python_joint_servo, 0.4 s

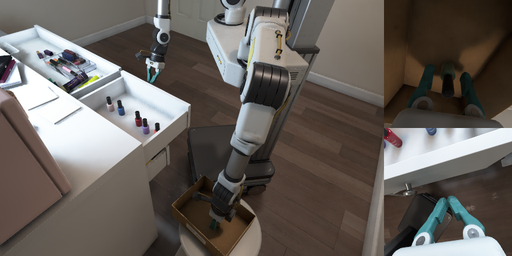R joints 13 51 19 125 -17 -12 -31, 411 -82 682, 30 30 -91, 71 -71 0, 0. L joints 70 88 5 84 -30 9 -85, 208 495 488, 0 0 -100, -71 -71 0, 49. Torso joints 561. Camera 376 801 1252, -13 -70 -71, -99 14 4
right.servo_j([0.228, 0.888, 0.337, 2.184, -0.295, -0.212, -0.538])
right.gripper.move(0.000)
left.servo_j([1.216, 1.533, 0.081, 1.472, -0.522, 0.159, -1.481])
left.gripper.move(0.049)
torso.move(0.561)

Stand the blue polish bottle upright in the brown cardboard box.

left.servo_j([1.214, 1.204, 0.096, 1.785, -0.515, 0.178, -1.458])
